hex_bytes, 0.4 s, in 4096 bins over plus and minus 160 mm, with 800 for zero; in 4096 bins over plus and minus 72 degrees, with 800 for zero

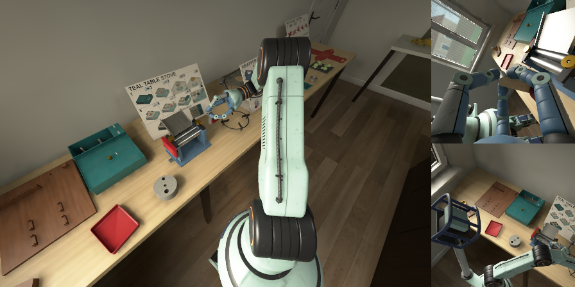R -24 438 532, -85 20 -48, 14 98 15, 15, tips 0 -14 144, 14 7 145, -14 8 145. Base. Camera 700, 0 78 63, 100 0 0

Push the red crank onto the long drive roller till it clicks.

800800800800800800FFF800800800800800800800800800800800800
